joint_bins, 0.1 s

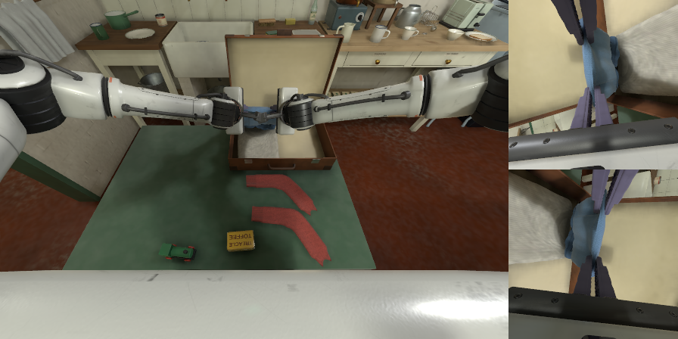R joints 96 23 -120 90 28 -46 13, 688 -74 166, 82 15 -55, 56 0 83, 7. L joints 94 18 -116 86 30 -49 11, 689 36 166, 82 -16 -56, -56 0 -83, 7. Torso joints 402. Base. Head 0 55. Camera 142 0 560, 57 0 -82, 0 -100 0

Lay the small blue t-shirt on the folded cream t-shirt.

127 129 128 130 126 126 130 12 127 129 128 131 124 126 131 12 128 128 128 128 128 128
